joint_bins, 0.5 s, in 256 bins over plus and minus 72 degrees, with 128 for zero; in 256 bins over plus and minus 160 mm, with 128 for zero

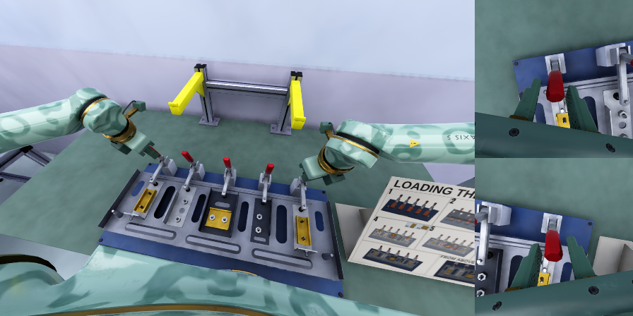R joints 104 42 -110 128 -138 90 40, 415 -164 187, 28 -3 -96, 38 -92 14, 36. L joints 71 79 -74 125 -137 90 -2, 418 361 186, 27 1 -96, -38 -92 -11, 35. Torso joints 360. Base. Head 10 52. Camera 132 14 590, 61 11 -79, 17 -98 0

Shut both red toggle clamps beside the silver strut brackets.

138 133 135 136 139 136 124 83 136 133 135 134 135 140 121 82 128 128 128 128 128 128
